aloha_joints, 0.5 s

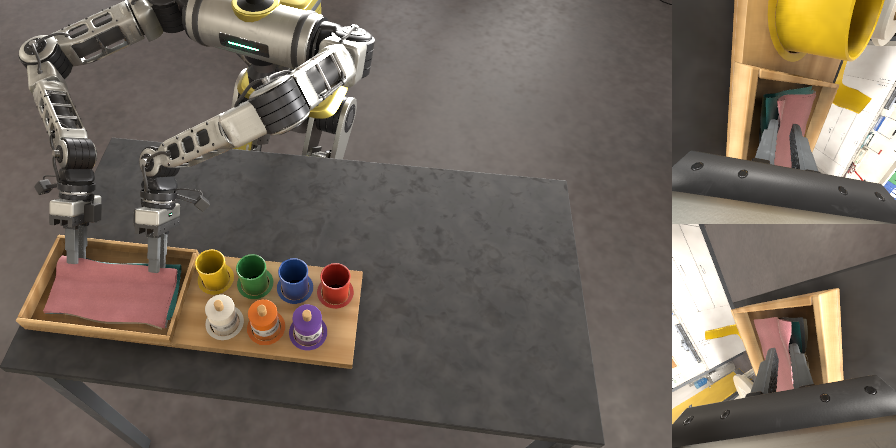R joints 80 43 -87 96 49 -53 -40, 610 -158 49, 68 18 -71, -68 -19 -71, 18. L joints 110 -2 -127 86 66 -65 23, 565 6 48, 68 18 -71, 69 18 70, 18. Torso joints 303. Base. Camera 942 552 1003, -52 -21 -82, -38 93 0
[1.919, -0.027, -2.217, 1.506, 1.155, -1.141, 0.410, 0.16, 1.394, 0.753, -1.525, 1.672, 0.856, -0.929, -0.704, 0.16, 0.303, 0.000, 0.000, 0.000]

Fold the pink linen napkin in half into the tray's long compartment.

[1.978, -0.007, -2.170, 1.587, 1.197, -1.189, 0.418, 0.20, 1.424, 0.814, -1.503, 1.782, 0.883, -0.990, -0.681, 0.20, 0.303, 0.000, 0.000, 0.000]
